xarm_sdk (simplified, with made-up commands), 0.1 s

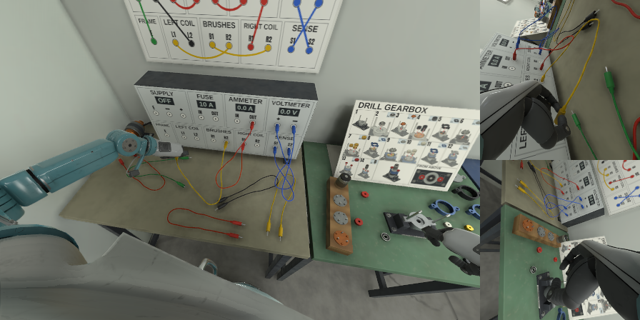R 376 -371 163, 30 -26 -92, 66 75 0, 11, tips 18 28 106, 17 66 108, 6 43 74. L 457 431 73, 41 28 -87, -55 84 1, 2, tips 18 -34 106, 18 -57 108, 6 -45 63. Base. Head 21 51. Camera 110 28 618, 59 23 -77, 36 -93 0
right.set_servo_cartesian([376.0, -370.9, 162.6, 179.8, 23.2, 138.9])
right.set_gripper_position(99)
right.move_thumb(17.9, 28.2, 106.4)
right.move_index(17.4, 65.7, 107.8)
right.move_middle(6.4, 43.0, 73.6)
left.set_servo_cartesian([457.2, 430.7, 72.7, 179.1, 29.8, -147.1])
left.set_gripper_position(16)
left.move_thumb(17.5, -34.3, 106.5)
left.move_index(18.4, -57.3, 107.6)
left.move_middle(6.2, -44.9, 62.8)
base.move(0.0, 0.0, 0.0)
head.move(21.2, 50.5)

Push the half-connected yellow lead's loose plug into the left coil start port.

right.set_servo_cartesian([375.9, -371.1, 162.6, 179.8, 23.1, 138.9])
right.set_gripper_position(100)
right.move_thumb(18.4, 28.3, 106.7)
right.move_index(17.4, 65.7, 107.1)
right.move_middle(6.3, 43.3, 73.5)
left.set_servo_cartesian([478.6, 440.7, 70.8, 179.6, 29.8, -160.2])
left.set_gripper_position(0)
left.move_thumb(18.5, -42.8, 102.5)
left.move_index(20.4, -49.8, 103.6)
left.move_middle(6.2, -45.0, 62.9)
base.move(0.0, -0.2, 0.0)
